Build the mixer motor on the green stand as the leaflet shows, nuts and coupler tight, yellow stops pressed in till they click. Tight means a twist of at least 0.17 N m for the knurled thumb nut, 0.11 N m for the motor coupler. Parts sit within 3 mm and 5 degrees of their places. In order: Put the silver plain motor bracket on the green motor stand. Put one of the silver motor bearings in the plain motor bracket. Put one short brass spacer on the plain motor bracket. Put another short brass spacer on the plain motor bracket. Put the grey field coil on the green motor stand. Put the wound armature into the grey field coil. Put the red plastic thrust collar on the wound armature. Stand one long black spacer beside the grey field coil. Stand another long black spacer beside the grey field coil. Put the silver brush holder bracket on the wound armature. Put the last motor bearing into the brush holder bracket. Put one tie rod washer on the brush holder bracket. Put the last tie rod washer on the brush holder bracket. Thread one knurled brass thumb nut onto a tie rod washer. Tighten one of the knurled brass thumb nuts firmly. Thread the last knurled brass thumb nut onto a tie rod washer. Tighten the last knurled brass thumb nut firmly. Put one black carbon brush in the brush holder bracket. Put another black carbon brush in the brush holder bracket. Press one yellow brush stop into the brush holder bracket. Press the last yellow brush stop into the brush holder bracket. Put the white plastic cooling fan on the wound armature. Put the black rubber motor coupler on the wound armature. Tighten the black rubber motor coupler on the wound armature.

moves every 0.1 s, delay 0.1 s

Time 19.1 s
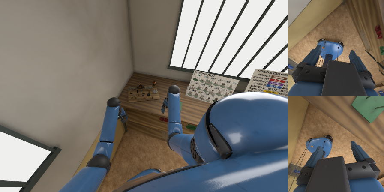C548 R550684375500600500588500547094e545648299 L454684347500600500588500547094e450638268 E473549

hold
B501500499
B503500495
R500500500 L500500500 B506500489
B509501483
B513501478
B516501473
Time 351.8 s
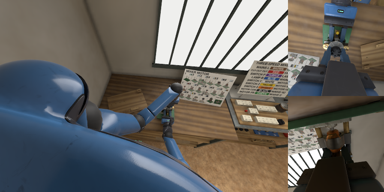C558 R550706349510503599400501510032e552650233 L550689347500600500403500526032e490643296 E530558

L500501500500521500500
hold
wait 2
L499501500500500500514
L499501500500500500507
hold
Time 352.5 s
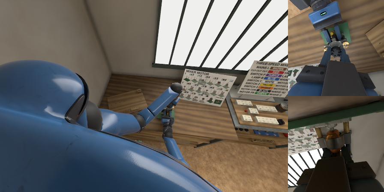C558 R550706349510503599400501510032e552650233 L550689347501600500419500558032e490643296 E530558

L500501500500499501500
hold
hold
L500499500500490500500
L500499500500473500500
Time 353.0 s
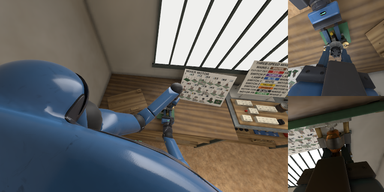C558 R550706349510503599400500510032e552650232 L550690347500600500419500558039e490643296 E530558

L500499500500458500500
L500500499500450500500
L500500499501446500500
L500500500500445500500
L500500500500445500500
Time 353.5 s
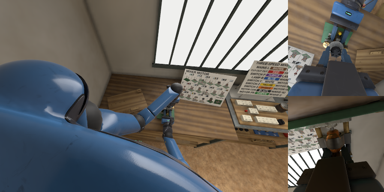C558 R550706349510503599400501510032e552650232 L550689347500600500401500484039e490643296 E530558

L500499500500446500500
L500499500500446500500
L500500500500445500500
L500500500500445500500
L500500499500445500500
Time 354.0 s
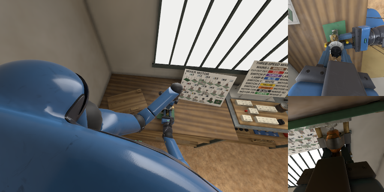C558 R550706349510503599400501510032e552650232 L550689347500600500464500407039e490643296 E530558

L499500499500445500500
L499500500500445500500
L500499500500445500500
L501499500499446500500
L500500500499446500500
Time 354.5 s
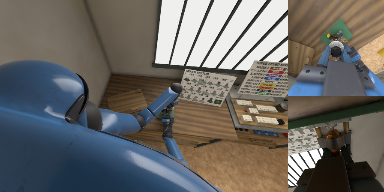C558 R550706349510503599400501510032e552650232 L550689347500600500562500422039e490643296 E530558

L500500500500445500500
L500500500500445500500
L500500500500445500500
L500500500500445500500
L500499499500445500500
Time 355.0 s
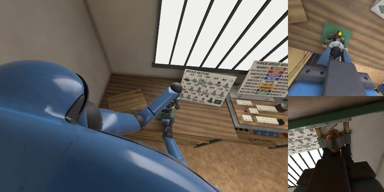C558 R550706349510503599400501510032e552650232 L550689347500600499599500514039e490642296 E530558

L500499499500446500500
L500500500500445500500
L500500500500445500500
L500500500500446500500
L500500500500448500500
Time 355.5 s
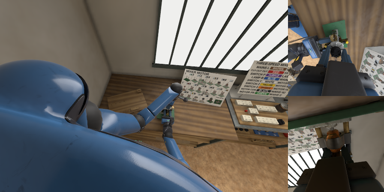C558 R550706349510503599400501510032e552650232 L550689347501600500538500593039e490643296 E530558

L500499500500453500500
L500499500500466500500
L500500500500484500500
hold
hold
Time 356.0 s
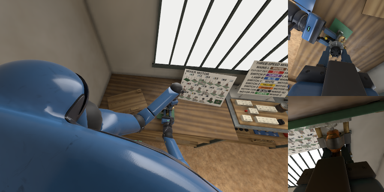C558 R550706349510503599400501510032e552650232 L550689347501600500468500595039e490643296 E530558

L500499500500500500461
hold
hold
hold
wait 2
L500500500500510500500
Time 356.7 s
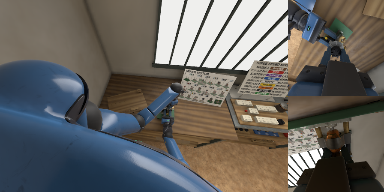C558 R550706349510503599400501510032e552650232 L550689347501600500468500595032e490643296 E530558

L500500500500527500500
L500500500500542500500
L500500500500550500500
L500500500500553500500
L500500500500555500500
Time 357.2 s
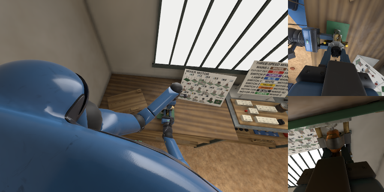C558 R550706349510503599400500510032e552650232 L550689347500600500533500594032e490643296 E530558

L500500500500555500500
L500500500500555500500
L500500500500555500500
L500500500500555500500
L500500500500554500500
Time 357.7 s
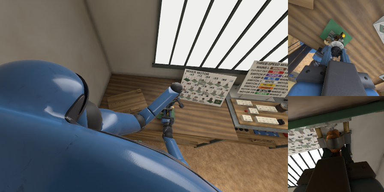C558 R550706349510503599400500510032e552650232 L550689347500600499596500528032e490642296 E530558

L500500500500554500500
L500500500500555500500
L500500500500555500500
L500500500500555500500
L500500500500555500500
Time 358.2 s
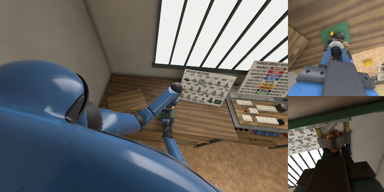C558 R550706349510503599400500510032e552650233 L550689347500600499573500432032e490642296 E530558

L500500499500555500500
L500500500500555500500
L500500500500555500500
L499500500500555500500
L499500500500555500500
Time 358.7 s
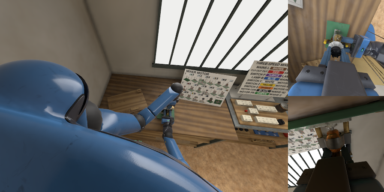C558 R550706349510503599400500510032e552650232 L550689347499600500478500403032e490642296 E530558

L500500500500555500500
L500500500500554500500
L500500500500554500500
L500500500500555500500
L500500500500555500500
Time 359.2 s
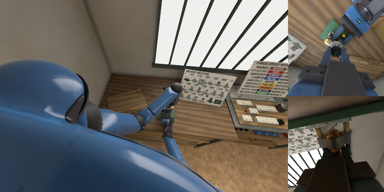C558 R550706349510503599400501510032e552650232 L550689347500600500405500470032e490643296 E530558

L500500500500552500500
L500500500500547500500
L500500500500534500500
L499500500500516500500
L499500500500504500500
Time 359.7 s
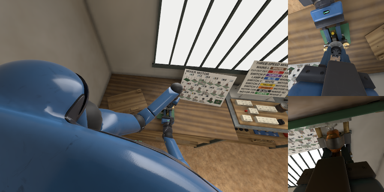C558 R550706349510503599400500510032e552650232 L550689347500600500416500555032e490643296 E530558

hold
L500500500
L500500500500500501514
L500500500500500500507
hold
hold
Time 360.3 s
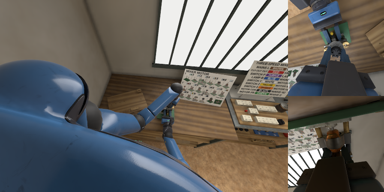C558 R550706349510503599400500510032e552650232 L550689347500600500419500558032e490643296 E530558

hold
hold
L500500500500490500500
L500500500500473500500
L500500500500459501500
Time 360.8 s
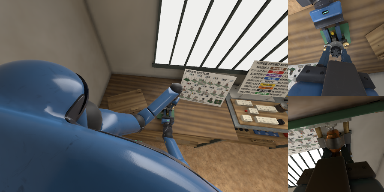C558 R550706349510503599400500510032e552650232 L550690347500600500412500548039e490643296 E530558

L500500499500451501500
L500499499500446500500
L500499500500445500500
L500500500500445500500
L500500500500445500500
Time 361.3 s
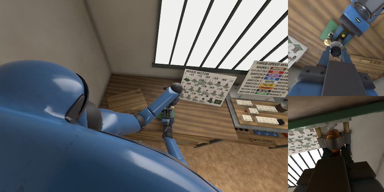C558 R550706349510503599400501510032e552650232 L550689347500600500411500455039e490643296 E530558

L500500500500445500500
L500500500500445500500
L500500500500445500500
L500499500500445500500
L500499500500446500500
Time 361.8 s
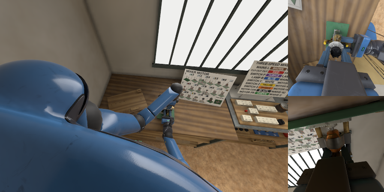C558 R550706349510503599400501510032e552650232 L550690347500600500494500400039e490643296 E530558

L500500500500446500500
L500500500500445500500
L500500499500445500500
L500500499499445500500
L499500500499445500500
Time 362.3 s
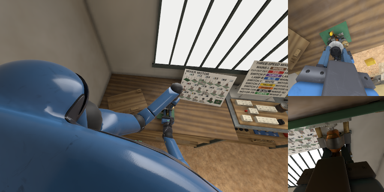C558 R550706349510503599400501510032e552650232 L550690347500600500583500444039e490643296 E530558

L500499501500445500500
L500500500500445500500
L500500500500445500500
L500500500500445500500
L500499500500446500500
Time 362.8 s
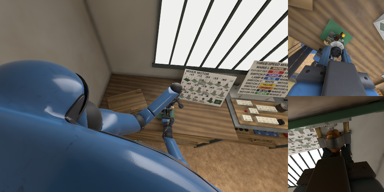C558 R550706349510503599400501510032e552650232 L550690347500600500590500544039e490643296 E530558

L500499500500446500500
L500500500500445500500
L500500500500445500500
L500500500500448500500
L500500500500453500500
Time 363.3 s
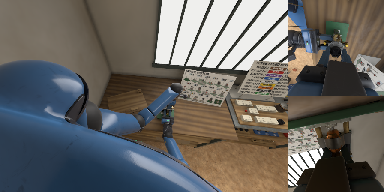C558 R550706349510503599400501510032e552650232 L550689347501600500508500600039e490643296 E530558

L500500500500466500500
L500500500500484500500
hold
hold
L500499500500500500461
hold
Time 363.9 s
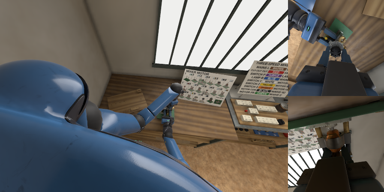C558 R550706349510503599400501510032e552650232 L550690347501600500468500595039e490643296 E530558

L500500500
hold
hold
hold
L500500500500510500500
L500500500500527500500
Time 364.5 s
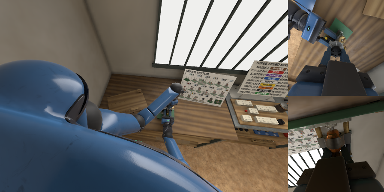C558 R550706349510503599400501510032e552650233 L550689347501600500469500595032e490643296 E530558

L500500500500542500500
L500500500500550500500
L500500500500553500500
L500500500500555500500
L500500500500555500500
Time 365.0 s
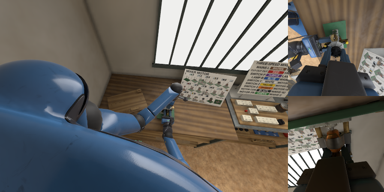C558 R550706349510503599400500510032e552650233 L550689347500600500552500586032e490643296 E530558

L500500500500555500500
L500500500500555500500
L500500500500555500500
L500500500500555500500
L500500500500555500500
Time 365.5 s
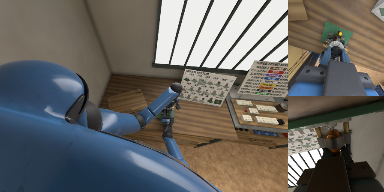C558 R550706349510503599400500510032e552650233 L550689347500600499600500498032e490642296 E530558

L500500500500555500500
L500500500500555500500
L500500500500555500500
L500500500500555500500
L500500500500555500500
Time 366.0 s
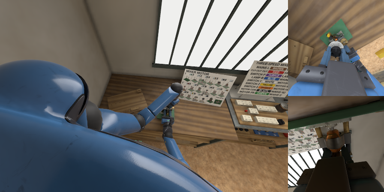C558 R550706349510503599400500510032e552650232 L550689347500600499548500412032e490642296 E530558

L500500500500554500500
L500500500500555500500
L500500500500555500500
L500500500500555500500
L500500500500555500500
